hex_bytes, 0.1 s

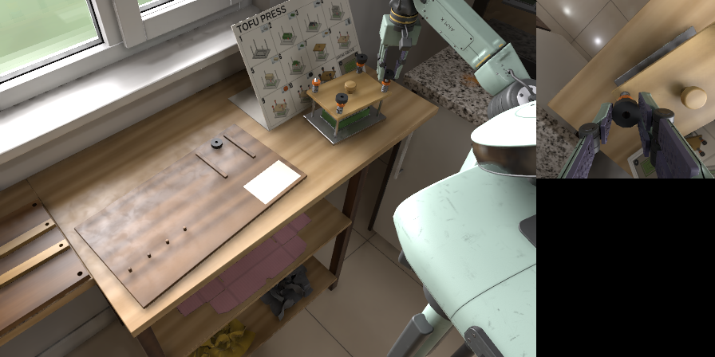R 324 696 970, 0 100 0, -100 0 3, 29. Base. Camera 864, 0 76 65, 100 -1 0

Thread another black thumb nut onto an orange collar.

8007FA80D80E7F2800D1E800800800
